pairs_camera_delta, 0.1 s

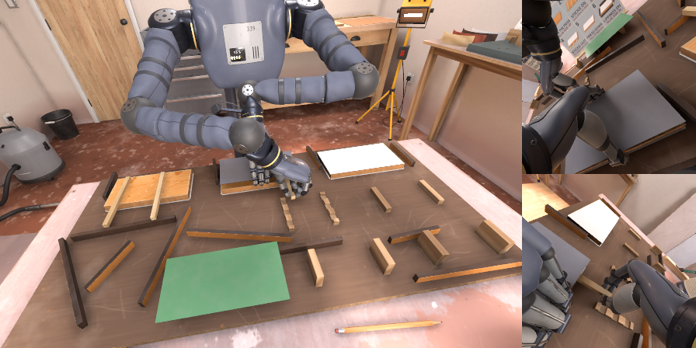R 84 48 629, 6 77 63, 99 -15 9, 7, tips 15 34 124, 24 57 125, 6 57 125, -10 40 65, -21 39 59. L -20 -15 723, 6 78 62, -16 -60 78, 96, tips 15 20 118, 21 -114 119, 4 -114 121, -12 -113 118, -28 -107 101. Base. Camera 482, -6 -78 -63

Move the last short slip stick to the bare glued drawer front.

R: position x=+3 y=+8 z=-17 grip=-7 thumb thumb_x=+3 thumb_y=+18 thumb_z=-7 index index_x=-2 index_y=-8 index_z=-3 middle middle_x=+0 middle_y=-8 middle_z=-4 ring ring_x=+0 ring_y=+0 ring_z=-3 little little_x=+1 little_y=+0 little_z=-3 | L: position x=+0 y=+0 z=+0 thumb thumb_x=-1 thumb_y=-2 thumb_z=+1 index index_x=+0 index_y=+3 index_z=+1 middle middle_x=+0 middle_y=+0 middle_z=+0 ring ring_x=+0 ring_y=+0 ring_z=+0 little little_x=+0 little_y=+0 little_z=+0 | base forward=+0 left=+0 turn_left=+0.0
